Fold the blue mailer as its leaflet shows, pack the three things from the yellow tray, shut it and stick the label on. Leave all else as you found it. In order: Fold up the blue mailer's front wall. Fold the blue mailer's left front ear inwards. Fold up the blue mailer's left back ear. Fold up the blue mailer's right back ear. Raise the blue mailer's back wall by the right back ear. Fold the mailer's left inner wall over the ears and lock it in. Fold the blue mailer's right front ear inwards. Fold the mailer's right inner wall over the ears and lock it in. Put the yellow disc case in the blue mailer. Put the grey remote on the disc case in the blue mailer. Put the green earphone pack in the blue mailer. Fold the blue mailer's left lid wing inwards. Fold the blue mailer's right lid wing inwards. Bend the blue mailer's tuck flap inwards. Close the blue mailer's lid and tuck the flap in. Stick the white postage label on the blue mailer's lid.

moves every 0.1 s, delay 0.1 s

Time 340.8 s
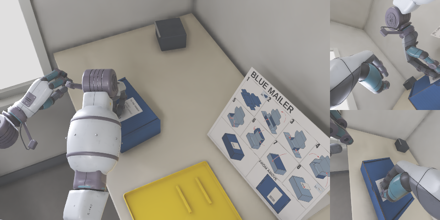C551 R459760462496599485531515594010t522543654i530572654m505574655e447737336 L419739473546544577462588473015t521460653i529425655m506424655e271754449

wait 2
Ri501504501
Rm501500500
R499505498t500497500i501507501m501503500 Lt500503500i500496500m500496500
R499502499t500494500i501511501m501507500 Lt500507500i500493500m500493500
R500496497t500491500i500516501m500510500 Lt500510500i500490500m500490500
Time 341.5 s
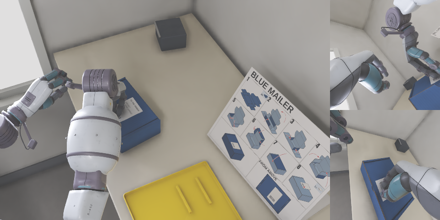C551 R459760461496599485531516594014t521540654i530575654m506576654e447737336 L419739473546544577462588473021t521462653i530422655m506421655e271755449

R501488495t500489500i500520501m500511500 Lt500511500i500489500m500489500
R503480488t500488500i500520500m499512500 Lt500512500i500488500m500489500
R505476478t500488499i500509499m499511500 Lt500512500i500488500m500489500
R507475466t500488500i500504500m500511500 Lt500510500i500491500m500491500
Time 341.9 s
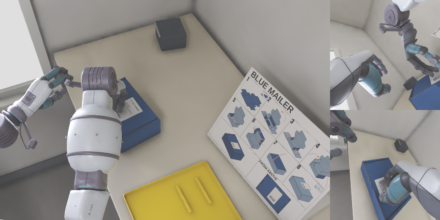C551 R460755458496599484531516594043t521529654i530596655m506588654e450736333 L420739473546544577462588473045t521474653i530409655m506409655e272754449

R510475456t500488500i500503500m500510500
R510477453t500489500i500506500m500510500
R509481457
R507485466
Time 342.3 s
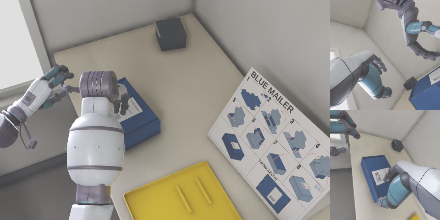C551 R464744439496599485531516594068t521514653i530602655m506602654e454733319 L420739473547544577462588473060t521482653i530402655m506402655e271754449

R506489476
R503495486
hold
hold
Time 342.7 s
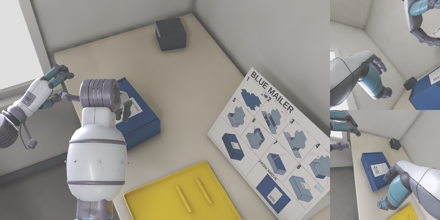C551 R465741432496599485531516594070t521513653i530603654m506603654e455732313 L419739473546544577462588473060t521482653i530402655m506402655e271754449

hold
R500500500
hold
L500501500
hold
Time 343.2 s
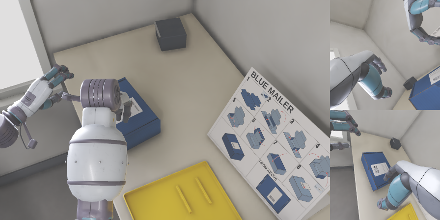C551 R465741432495599484531517594070t521513653i530603654m506603654e455732313 L420739473546544577462588473060t521482653i530402655m506402655e271754449

L499501499
hold
hold
hold
hold
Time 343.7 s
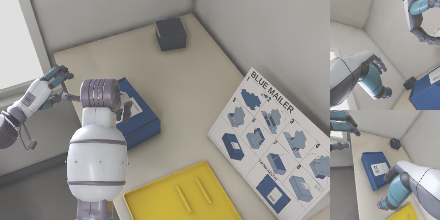C551 R465741432495599484531517594070t521513653i530603654m506603654e455732313 L419739473546544577462588473060t521482653i530402655m506402655e271754448

hold
hold
hold
hold
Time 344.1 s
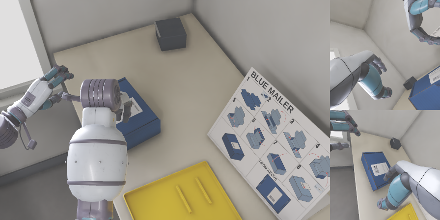C551 R465741432495599484531517594070t521513653i530603654m506603654e455732313 L419739473546544577462588473060t521482653i530402655m506402655e271754448

hold
hold
hold
hold
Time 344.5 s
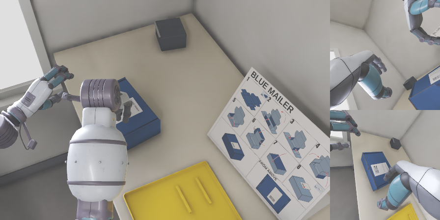C551 R465741432495599484531517594070t521513653i530603654m506603654e455732313 L419739473546544577462588473060t521482653i530402655m506402655e271754448

done
